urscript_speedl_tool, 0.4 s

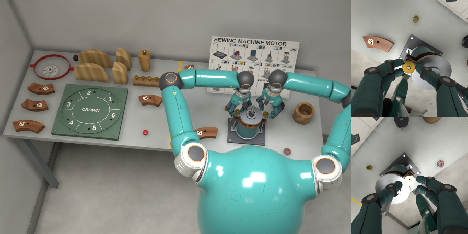R 391 1467 938, 0 100 0, 74 0 -67, 29, tips 0 -24 146, 12 22 146, -12 22 146. L 266 1487 951, 0 100 1, 94 -1 33, 24, tips 0 21 146, 12 -20 146, -12 -19 146. Base. Camera 1668, -1 85 53, 100 1 0

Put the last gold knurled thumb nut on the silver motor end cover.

speedl(in_tool([0.000, 0.000, 0.000, 0.00, 0.00, 0.00]), a=5) # right
rq_move(196) # right
set_thumb([0.000, 0.000, 0.000]) # right
set_index([0.000, 0.000, 0.000]) # right
set_middle([0.000, 0.000, 0.000]) # right
speedl(in_tool([0.001, -0.002, 0.002, 0.00, 0.01, -1.01]), a=5) # left
rq_move(196) # left
set_thumb([0.000, 0.005, 0.000]) # left
set_index([0.000, -0.001, 0.000]) # left
set_middle([0.000, -0.005, 0.000]) # left
set_base([0.000, 0.000, 0.000])
